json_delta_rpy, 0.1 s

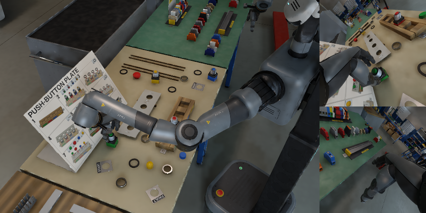R 441 -430 153, 0 0 -100, 58 -82 0, 96, tips 17 -13 122, 29 106 123, 6 107 125, -18 107 121. L 480 580 68, 0 0 -100, -34 94 0, 48, tips 17 -14 124, 26 -79 125, 6 -79 125, -13 -40 66. Base. Camera -190 1018 991, 48 -52 -71, -74 -67 0

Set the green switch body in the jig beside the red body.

{"left": {"position": {"x": 0.4, "y": -0.1, "z": -2.1}}}
